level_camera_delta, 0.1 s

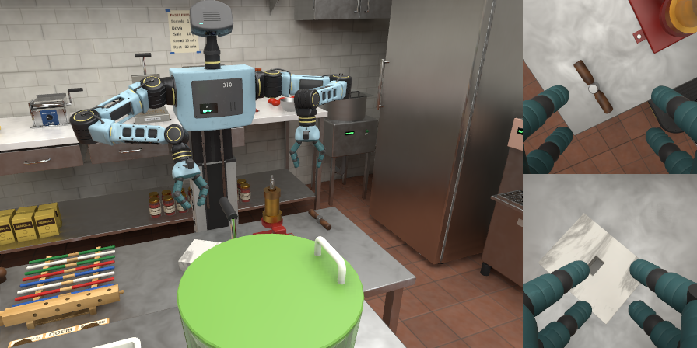R -221 527 1035, 24 86 -44, -89 0 -46, 29, tips 18 -23 131, 19 23 131, -19 23 131, -19 -23 131. L 158 469 1225, 3 99 -12, -98 5 17, 61, tips 19 39 131, 19 -38 131, -19 -38 131, -19 38 131. Base. Camera 733, -1 38 92, 100 1 0

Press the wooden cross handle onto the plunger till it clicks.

R500500500500500500499i500500500m500499500r500500500 L536572525505459503499t500500499i500500500m500500500r500500500 B500500500
